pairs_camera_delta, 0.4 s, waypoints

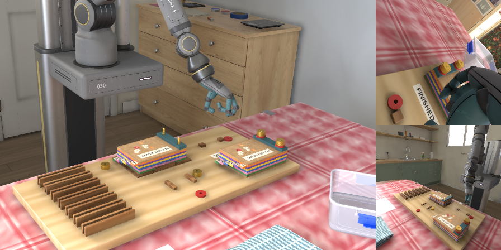R 91 -26 1330, -5 91 40, 89 22 -41, 22, tips 13 16 90, 14 63 91, 5 37 62. Base. Camera 600, 4 -92 -39

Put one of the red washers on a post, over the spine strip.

position x=+26 y=+29 z=+33 rotation rx=-0.9 ry=+13.0 rz=+5.6 grip=+1 thumb thumb_x=+0 thumb_y=+0 thumb_z=+1 index index_x=-1 index_y=+1 index_z=+1 middle middle_x=+0 middle_y=+0 middle_z=+0 | base forward=+0 left=+0 turn_left=+0.0
